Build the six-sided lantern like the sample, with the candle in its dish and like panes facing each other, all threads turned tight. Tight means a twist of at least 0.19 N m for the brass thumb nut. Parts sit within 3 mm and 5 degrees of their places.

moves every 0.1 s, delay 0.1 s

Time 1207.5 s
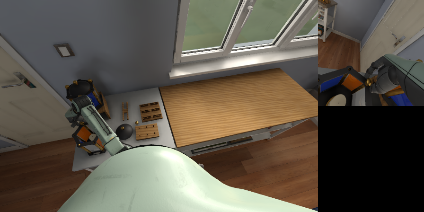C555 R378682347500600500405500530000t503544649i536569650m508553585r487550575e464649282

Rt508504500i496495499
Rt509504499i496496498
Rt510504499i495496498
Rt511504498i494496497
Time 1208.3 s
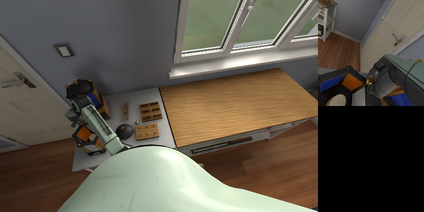C555 R378682347500600500405500530008t514538649i524575650m508553585r487550575e464649282

Rt504499500i497501500
Rt502496500i499504500
Rt501496500i500505500
Rt496497500i505503500
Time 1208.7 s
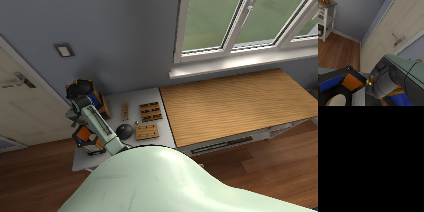C555 R378682347500600500405500530011t519535649i521577651m508553585r487550575e464649282

Rt489501500i511499500
Rt484506500i515494500
Rt486509500i513492500
Rt494509499i506492499
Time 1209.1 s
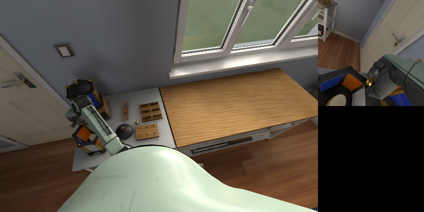C555 R378682347500600500405500530012t509534649i532578651m508553585r487550575e464649282

Rt502510499i498491499
Rt507510499i494490498
Rt509506500
Ri496495498
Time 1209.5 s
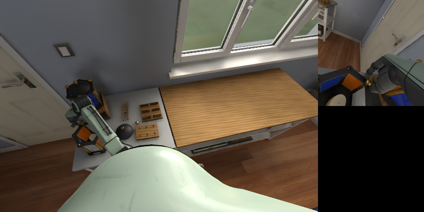C555 R378682347500600500405500530000t504544649i536568650m508553585r487550575e464649282

Rt508504499i496496498
Rt509504499i495496498
Rt510504499i494496498
Rt511504499i493496498
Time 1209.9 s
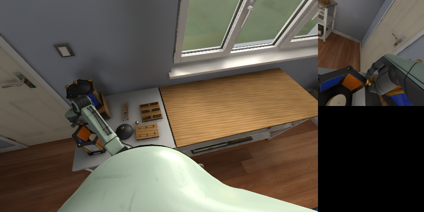C555 R378682347500600500405500530001t507542649i533570650m508553585r487550575e464649282

Rt512505498i493495498
Rt512507498i494494498
Ri495493497
Rt505500499i497501499
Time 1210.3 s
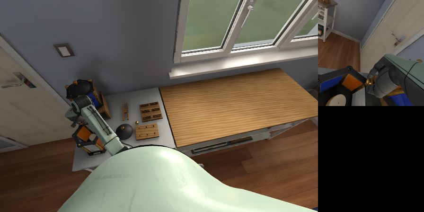C555 R378682347500600500405500530008t514537649i524575651m508553585r487550575e464649282

Rt502497499i498503499
Rt501495499i500505500
Rt498497500i503503500
Rt492500500i509501500
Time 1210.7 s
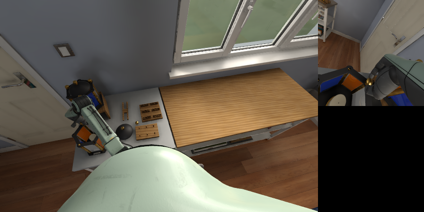C555 R378682347500600500405500530013t519534648i521578650m508553585r487550575e464649282

Rt486505500i514496500
Rt485508500i514492500
Rt490509500i508491500
Rt499509500i501491499
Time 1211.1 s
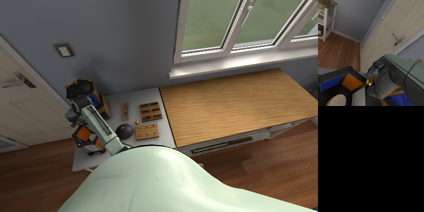C555 R378682347500600500405500530009t505536649i535576650m508553585r487550575e464649282

Rt506510499i496491498
Rt508509499i494491498
Rt508505500i496495499
Rt508504500i496496499
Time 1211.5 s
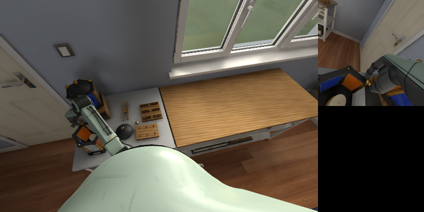C555 R378682347500600500405500530000t504544648i535568650m508553585r487550575e464649282

Rt509503499i495496498
Rt510504499i494496498
Rt511504498i494496497
Rt511505498i493495497
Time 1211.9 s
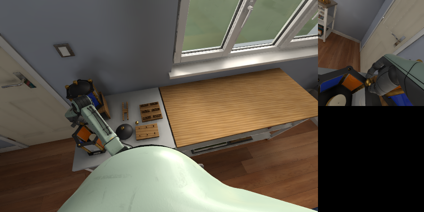C555 R378682347500600500405500530002t507541649i531571651m508553585r487550575e464649282

Rt512506498i494494498
Rt511508498i495493498
Ri497493498
Rt504499500i498502500
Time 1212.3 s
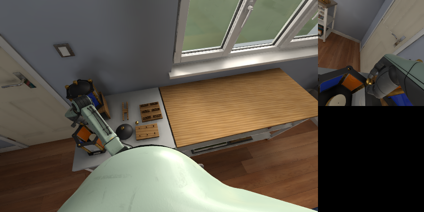C555 R378682347500600500405500530008t516537649i523575651m508553585r487550575e464649282

Rt502496500i499505500
Rt500496500i501505500
Rt494498500i506502500
Rt487502500i512498500
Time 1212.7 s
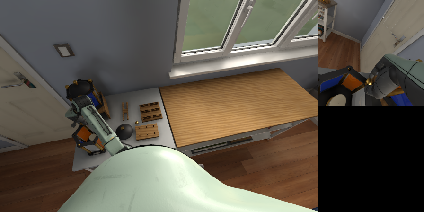C555 R378682347500600500405500530014t519534649i521579650m508553585r487550575e464649282

Rt484507500i515493500
Rt488509500i511491500
Rt496509499i504491499
Rt504510499i497491498
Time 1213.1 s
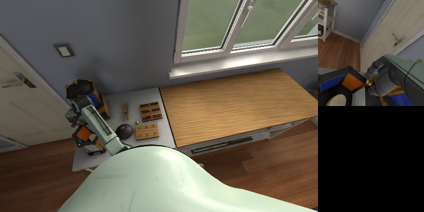C555 R378682347500600500405500530007t503538649i537574651m508553585r487550575e464649282

Rt508510499i494491498
Rt508505500i495494499
Rt508504500i496495499
Rt509504499i496496498
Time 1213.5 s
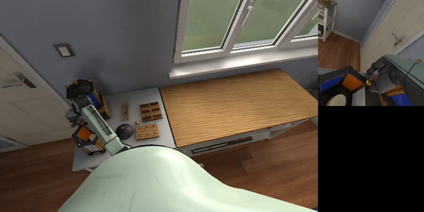C555 R378681347500600500405500530000t504544649i534569650m508553585r487550575e464649282

Rt509504499i495496498
Rt510504498i494496497
Rt511505498i494495497
Rt511506498i493495498
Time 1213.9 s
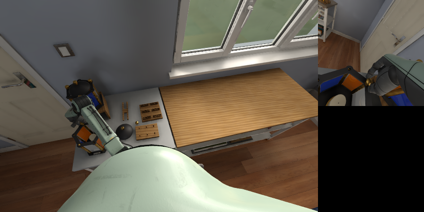C555 R378682347500600500405500530004t509540649i529573650m508553585r487550575e464649282

Rt511507498i494494498
Rt510508498
Rt504499500i497501500
Rt502497500i499504500
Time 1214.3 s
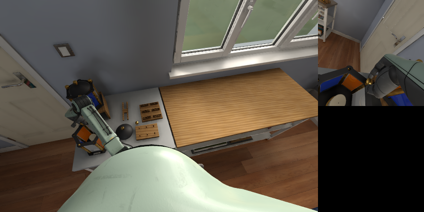C555 R378682347500600500405500530009t517537649i522575650m508553585r487550575e464649282

Rt501496500i500505500
Rt497497500i504503500
Rt490500500i509500500
Rt485505500i514495500
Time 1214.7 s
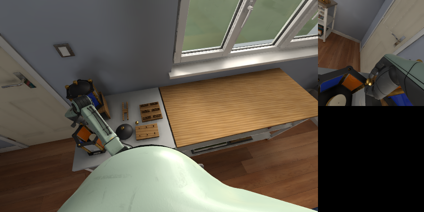C555 R378681347500600500405500530015t518533649i522580650m508553585r487550575e464649282

Rt485509500i513492500
Rt492509499i507492499
Rt501510499i500491499
Rt507510499i495490498
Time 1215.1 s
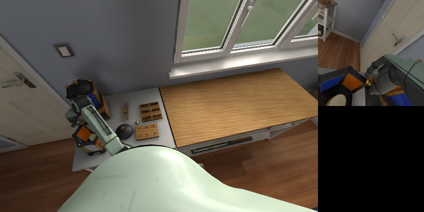C555 R378682347500600500405500530004t501540649i538573650m508553585r487550575e464649282

Rt508508499i495491498
Rt508505500i496495499
Rt508504500
Rt509504500i496495498
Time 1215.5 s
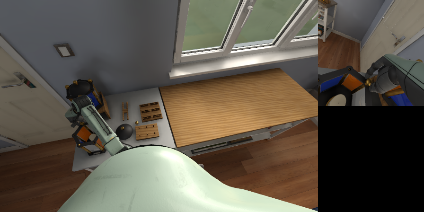C555 R378681347500600500405500530000t504544649i535569650m508553585r487550575e464649282

Rt509504499i496495498
Rt509504499i495495498
Rt510505498i495495497
Ri495495497
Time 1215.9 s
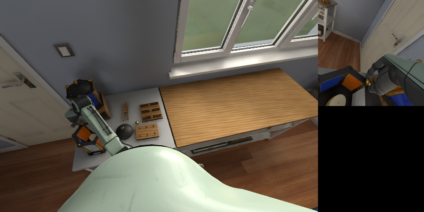C555 R378681347500600500405500530002t507541649i532571651m508553585r487550575e464649282

Rt509506498
Ri497494498
Rt500498500i500503500
Rt498496500i501505500
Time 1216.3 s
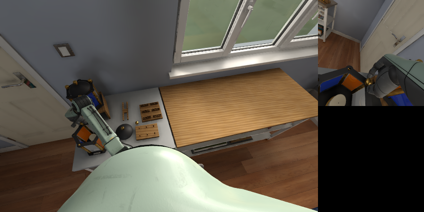C555 R378682347500600500405500530006t512538649i527574650m508553585r487550575e464649282

Rt497496500i503504500
Rt495499500i505500500
Rt493503500i508496500
Rt491507500i508494500
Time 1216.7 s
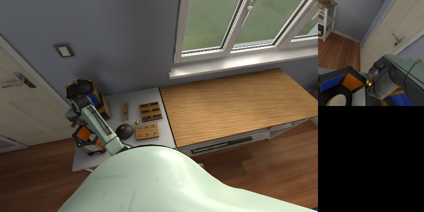C555 R378681347500600500405500530012t509534649i530578650m508553585r487550575e464649282

Rt494507500i505494500
Rt500508500i500494500
Rt506509499i496492498
Rt508509499i494491498
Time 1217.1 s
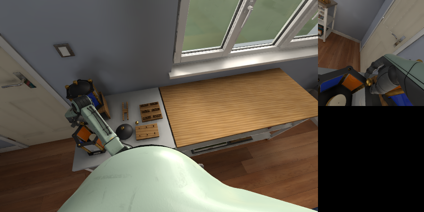C555 R378682347500600500405500530001t501542649i538571650m508553585r487550575e464649282

Rt508505500i496494498
hold
hold
Rt507505500
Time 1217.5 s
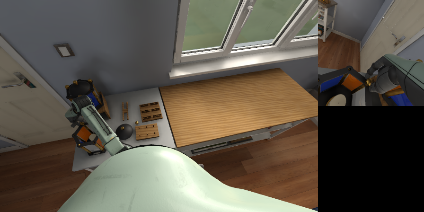C555 R378682347500600500405500530000t504544649i534569650m508553585r487550575e464649282

Ri497495498
hold
Rt508505499
hold
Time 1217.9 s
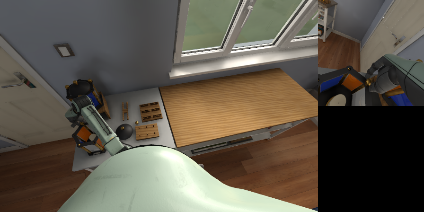C555 R378682347500600500405500530000t505544649i534570650m508553585r487550575e464649282

Rt507505499
Rt505506499
Rt500502500i500499499
Rt497498500i503503500
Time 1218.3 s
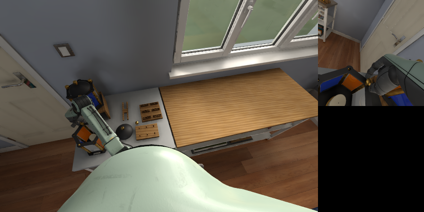C555 R378682347500600500405500530000t505542648i534570650m508553585r487550575e464649282

Rt498496500i503504500
Rt502494500i498506500
Rt509492500i492507500
Rt513493500i487506500
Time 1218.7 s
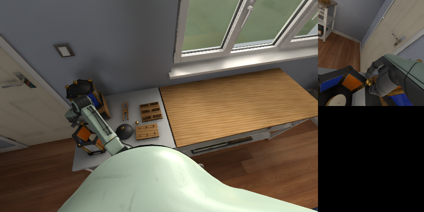C555 R378682347500600500405500530007t505538649i534575650m508553585r487550575e464649282

Rt501500500i499500500
Rt500501500i499500500m500500501r500500501
Rt506498500i496501500m500499504r500499504
Ri493503500m500499505r500499505
